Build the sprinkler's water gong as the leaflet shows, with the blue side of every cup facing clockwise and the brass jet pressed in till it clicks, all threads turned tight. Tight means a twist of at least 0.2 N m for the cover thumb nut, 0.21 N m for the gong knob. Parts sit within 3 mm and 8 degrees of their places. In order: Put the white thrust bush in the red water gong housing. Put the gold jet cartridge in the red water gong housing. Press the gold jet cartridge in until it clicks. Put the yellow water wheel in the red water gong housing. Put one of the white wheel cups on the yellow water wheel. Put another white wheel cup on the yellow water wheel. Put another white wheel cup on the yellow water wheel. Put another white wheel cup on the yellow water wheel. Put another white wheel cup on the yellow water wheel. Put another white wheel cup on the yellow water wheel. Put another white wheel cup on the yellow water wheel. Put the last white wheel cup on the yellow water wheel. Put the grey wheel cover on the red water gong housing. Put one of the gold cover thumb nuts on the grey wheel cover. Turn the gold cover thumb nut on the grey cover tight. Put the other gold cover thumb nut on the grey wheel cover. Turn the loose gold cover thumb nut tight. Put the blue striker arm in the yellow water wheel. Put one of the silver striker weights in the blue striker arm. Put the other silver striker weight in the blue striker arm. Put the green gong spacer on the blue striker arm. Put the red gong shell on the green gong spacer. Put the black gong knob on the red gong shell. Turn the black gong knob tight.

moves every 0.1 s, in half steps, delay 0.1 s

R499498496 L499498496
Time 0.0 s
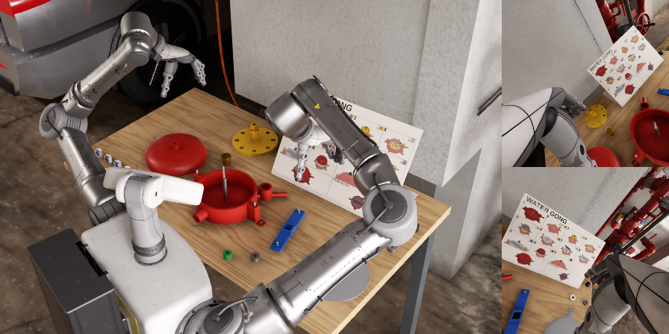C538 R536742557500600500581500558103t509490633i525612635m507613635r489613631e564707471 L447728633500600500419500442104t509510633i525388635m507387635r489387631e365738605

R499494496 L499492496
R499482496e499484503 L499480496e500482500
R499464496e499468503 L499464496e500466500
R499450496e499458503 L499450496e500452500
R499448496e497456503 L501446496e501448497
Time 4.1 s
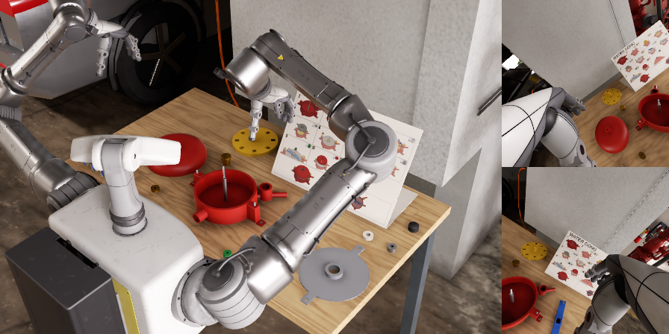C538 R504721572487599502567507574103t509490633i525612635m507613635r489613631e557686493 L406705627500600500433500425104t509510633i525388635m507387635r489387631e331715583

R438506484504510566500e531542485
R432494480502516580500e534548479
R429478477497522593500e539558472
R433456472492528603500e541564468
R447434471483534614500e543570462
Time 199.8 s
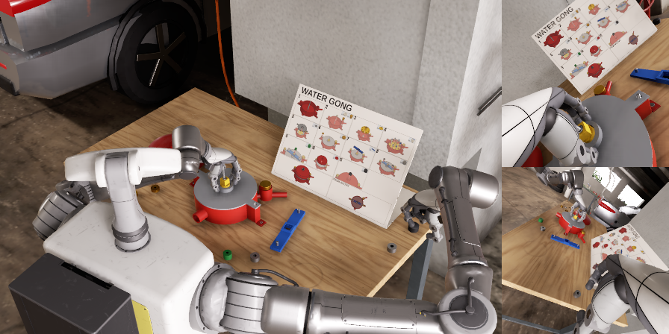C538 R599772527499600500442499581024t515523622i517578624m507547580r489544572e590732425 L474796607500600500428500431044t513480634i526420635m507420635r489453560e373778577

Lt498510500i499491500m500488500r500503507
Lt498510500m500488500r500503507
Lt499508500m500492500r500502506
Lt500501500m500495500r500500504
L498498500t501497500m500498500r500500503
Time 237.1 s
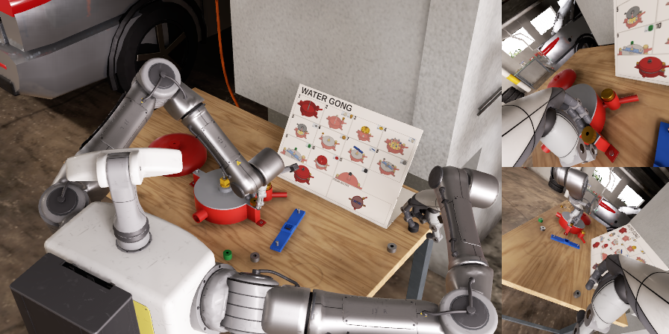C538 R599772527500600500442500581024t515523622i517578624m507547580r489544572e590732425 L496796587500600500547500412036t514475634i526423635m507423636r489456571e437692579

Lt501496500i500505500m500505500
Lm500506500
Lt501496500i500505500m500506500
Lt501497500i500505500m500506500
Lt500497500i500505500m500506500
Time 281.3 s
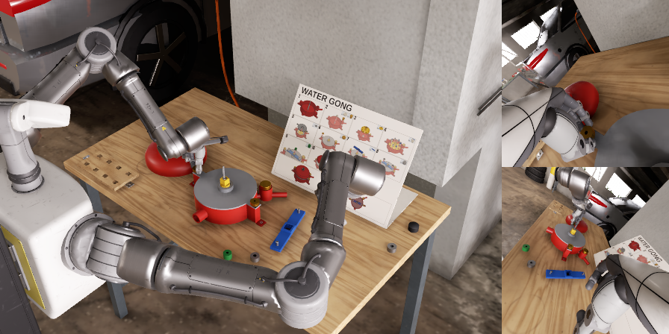C538 R545773543499600500457499590024t515523622i517578624m507547580r489544572e519732445 L452796626500600500521500402019t516466634i525432635m506431635r489457568e389693626

L494498501500606498500t501481494i499509497m500510496r500500497e416498544
L494498501498608498500t502479493i498510497m500511496r500499497
L496498500498608500500t502478492r500499497e409508538
L496498502498608498500t502478492r500499497
L496498502498608498500t502478492e434506520
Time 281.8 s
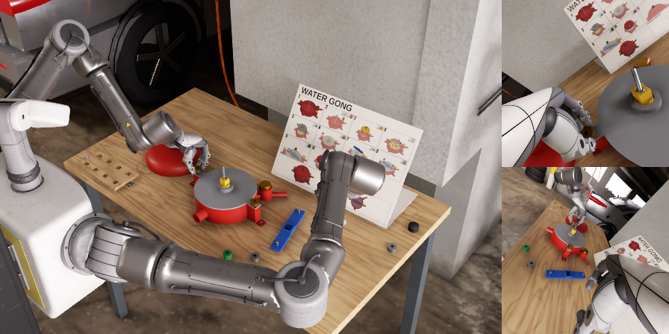C538 R544772543499600500457499590024t515523622i517578624m507547580r489544572e519732445 L452796626499600500430500429018t516466634i525432635m506431635r489456563e368691636

L496498502498606498500t501478492r500499498
L498498504498608498500t501478493
L498498504498608498500t501478493r500498499
L500498504498606498500t501478493e553492483
L502496504498606498500t501478492e558524493
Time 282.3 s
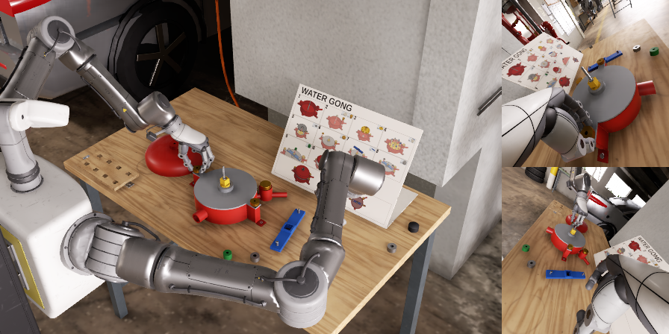C538 R544772543500600500457500590024t515523622i517578624m507547580r489544572e519732445 L451796626500600501403500523018t516466634i525432635m506432635r489454560e360689637

L502496504500608500500t501477492e553558505
L502498504500608502500t501477492e553584509
L502498504500606502500t501477492e564586500
L502498502500606502500t501477492e579580487
L504498498500604502500t500478493
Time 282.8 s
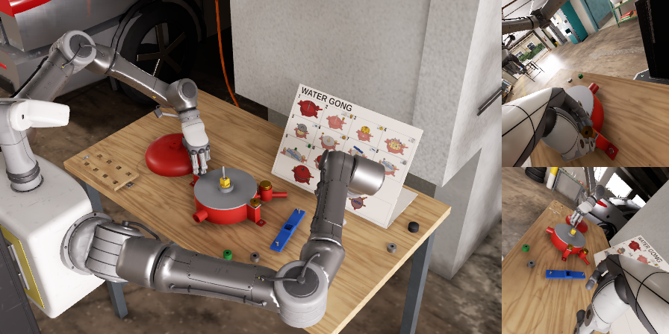C538 R544772543500600500457500590024t515523622i517578624m507547580r489544572e519732445 L451796627501600501468500595018t516466634i525432635m506432635r489453560e373702637

L504498498498570502500t500478492i499511496
L502498496498526502500t500478492
Lt500478493
Lt500478492i498510497
Lt500481494i498508498m500508497
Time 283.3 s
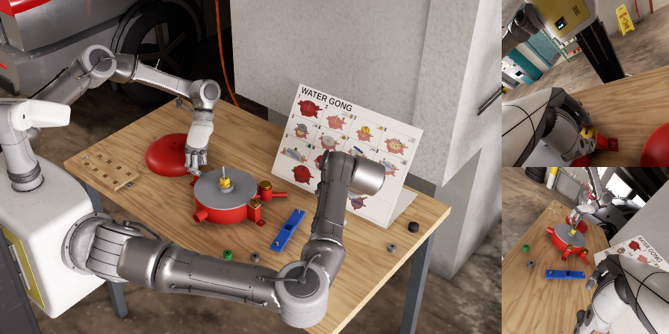C538 R544772543500600500457500590024t515523622i517578624m507547580r489544572e519731445 L451796627500600500519500598018t516466634i526433635m506432635r489453560e385709634

L502498498500496500500t500492498i499503499m500504499
L502498498500492500500t500501500i500500499m500499500
L500498498500482500500i500500499
L500498498500468498500i500499500m500499500
L498498500500438498500t500500499m500499500
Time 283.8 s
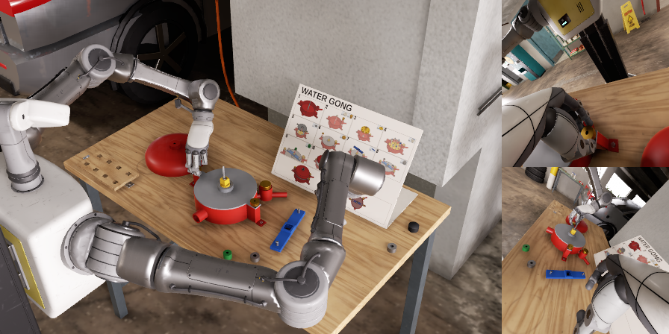C538 R544772543499600500457499590024t515523622i517578624m507547580r489544572e519731444 L452796627500600500513500599021t515468634i526431635m506430635r489453560e384709634

L496498502500404498500t500501500i500498500m500498500
L494498501500388498500t499506500i500494500m500494500r500501502
L494496499500384498500t499509500i499490500m500493500r500503506
L496496498500384498500t499506500i499493500m501495500r500503507
L498496496500384498500i500498500r500502507
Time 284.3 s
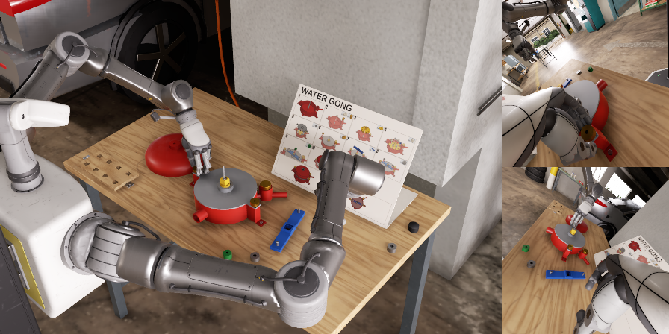C538 R544772543499600500457499590024t515523622i517578624m507547580r489544572e519731444 L451796627499600501434499575034t515474634i526424635m506425635r489455563e364702640

L498496496500384498500r500501505
L500496496500384498500r500500503
L502496496502384496500r500500502e556436457
L502496500504384498500e552474471
L494500503502384502500e544520494
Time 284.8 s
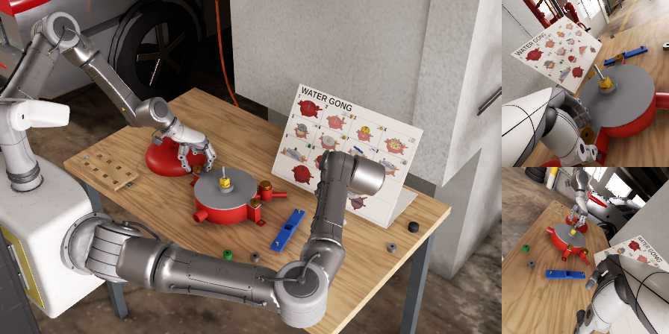C538 R544772543499600500457499590024t515523622i517578624m507547580r489544572e519732445 L452795626501600498403501477038t514477634i526422635m507423635r489457571e365683633

L492502501502384502500e549548504
L494502499502384502500e575538485
L496502496502384502500
L500498496502384502500e600510451
L500498498502388504500
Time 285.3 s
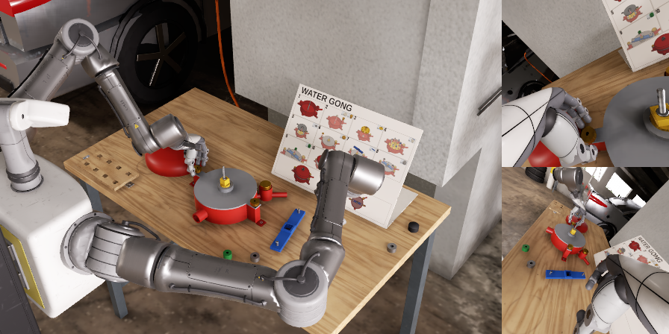C538 R544772544500600500457500590024t515523622i517578624m507547580r489544572e519732445 L452796627501600499476499403038t514477634i526422635m507423635r489457571e380689630

L500498498502424504500
L498500498500468502500
L496498500
hold
Lt500499500m500501500
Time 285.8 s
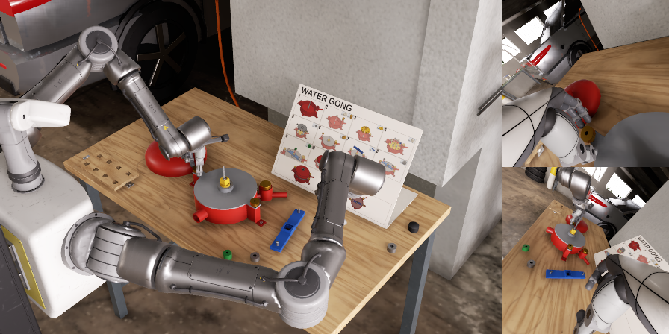C538 R544772543500600500457500590024t515523622i517578624m507547580r489544572e519731445 L452796626500600500532499405038t514477634i526422635m507423635r489457571e392691624

Lt501495500i499504500m500505500
Lt501495500m500505500
Lt501495500i500504500m500505500
Lt501496500i500504500m500505500
Lt501496500i500504500m500505500
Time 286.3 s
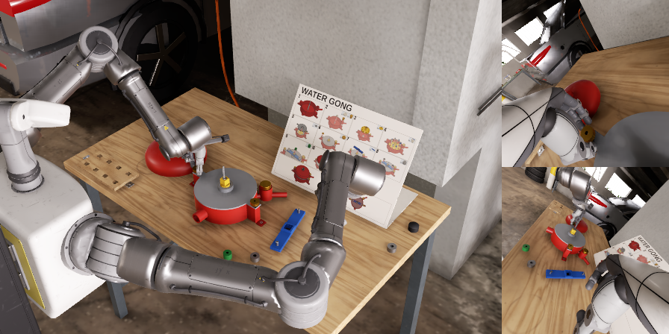C538 R545772543499600500457499590024t515523622i517578624m507547580r489544572e519731445 L452796626500600500531500405028t515471634i525426635m507428635r489457571e392691624

Lt501496500i500504500m500501500
Lt501496500i500504500
Lt500501500i500504500
Lt500498499i499500500m500503499
Lt501489497i499504499m500507498r500500498
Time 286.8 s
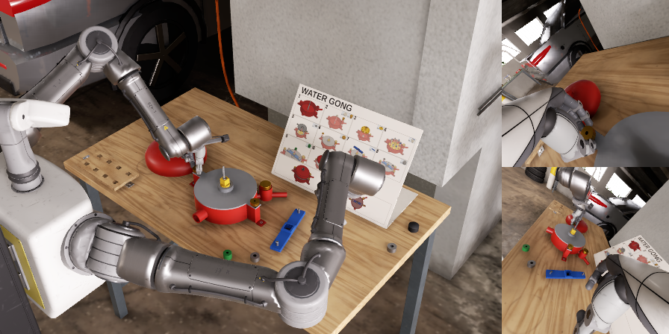C538 R544772543500600500457500590024t515523622i517578624m507547580r489544572e519731445 L452796626500600500531500405022t515468634i525431635m507430636r489457571e392691624

Lt502480494i499508497m499510496r500500497
L498498498500504500500t502477492i499510496m499511495r500500497
L498498498500536500500t502478492i499510497m499511495r500500497e485494507
L496498498500578498500t502479493r500500497
L496498498500602498500t502479493r500500497e431492538
L496498500500608498500t501479493r500499497
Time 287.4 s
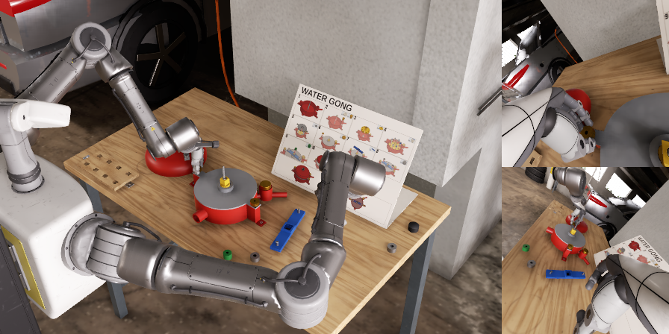C538 R544772543499600500457499590024t515523622i517578624m507547580r489544572e519732445 L452796626500600500493500400018t516466634i526432635m506431635r489457566e387690626

L496498500500608500500t501479493r500499497
L496498500500608500500t501479493r500499497e394532554
L496498502498608498500t501479493
L496498502498608498500t501479493r500499498e426512525
L496498502498608498500t501478493
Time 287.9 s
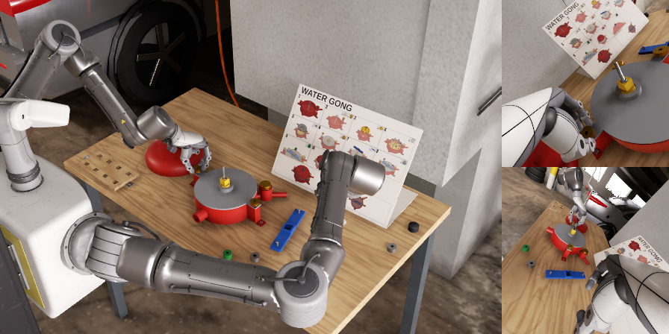C538 R544772543500600500457499590024t515523622i517578624m507547580r489544572e519732445 L451796626499600501411499454018t516466634i526432635m506431635r489455562e362693638

L498498502498606498500t501478493r500498499
L500498504498606498500t501479493
L500498504498608498500t501478492e556488481
L502496504498608498500t501478492m500510496e558524493
L502498502498608502500t501477492m500509497e555558503
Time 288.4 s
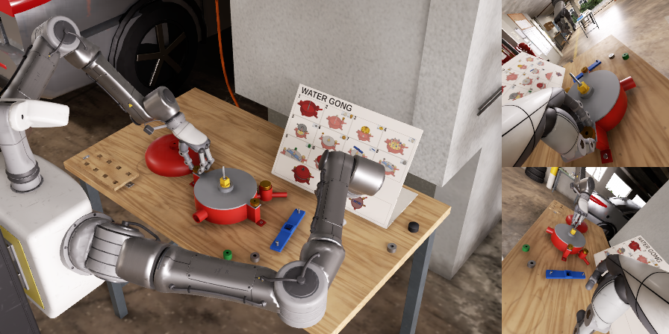C538 R544772543500600500457500590024t515523622i517578624m507547580r489544572e519732445 L451796626501600501414500551018t516467634i526433635m506432635r489453560e363688636

L502498502500606502500t501477492e551584509
L502498504500606502500t501477492e558592503
L502498502500606502500t501477492
L502498498500604502500t501478493
L502498496498570502500t500479493
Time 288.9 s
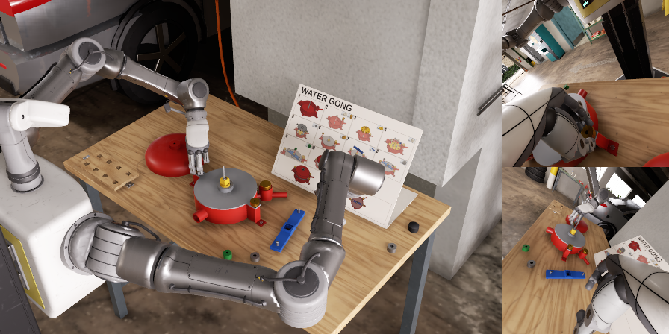C538 R544772543500600500457500590024t515523622i517578624m507547580r489544572e519732444 L451796627501600501497499600018t516466634i526432635m506431635r489453560e378705636

L502498496498528502500t500479493
Lt500478492
Lt500478492
Lt500481494i498508497m500508497
L500498498500496500500t500492498i499503499m500503499
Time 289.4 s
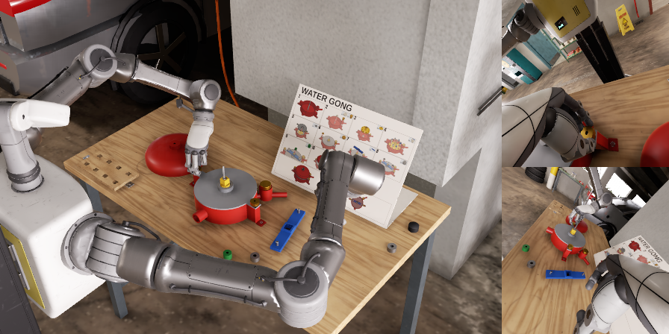C538 R544772543500600500457500590024t515523622i517578624m507547580r489544572e519732444 L451796627500600500520500598018t516466634i526432635m506432635r489453560e386709633

L500498498500492500500t500501500i500499500m500499500
L500498498500480498500
L500498498500466498500i500499500m500499500
L498498500500438500500t500500499i500499500m500499500
L496498502500406500500t500501500i500498500m500498500
